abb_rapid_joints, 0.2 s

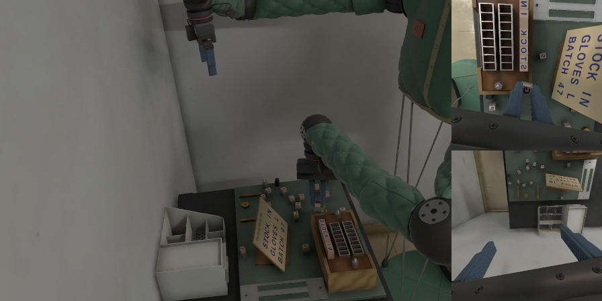R joints 85 38 -67 106 -89 110 -113, 746 -131 528, 0 0 -100, 0 100 0, 110. L joints 64 40 -94 128 55 -98 -24, 529 100 150, 10 19 -98, 91 -41 1, 15. Torso joints 787. Camera 903 1076 961, -12 -85 -51, -97 21 -13
T_ROB_R: MoveAbsJ [84.7,38.1,-67.2,106.0,-89.1,109.8,-112.8], vmax, fine, tool0;
T_ROB_R: g_MoveTo 110.0;
T_ROB_L: MoveAbsJ [64.0,39.6,-93.7,128.2,55.4,-97.6,-24.0], vmax, fine, tool0;
T_ROB_L: g_MoveTo 15.1;
Set_torso [786.7];

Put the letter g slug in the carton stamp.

T_ROB_R: MoveAbsJ [84.7,38.0,-67.2,105.9,-89.1,109.8,-112.9], vmax, fine, tool0;
T_ROB_L: MoveAbsJ [61.9,43.7,-93.5,130.9,55.8,-98.6,-13.7], vmax, fine, tool0;
T_ROB_L: g_MoveTo 10.0;
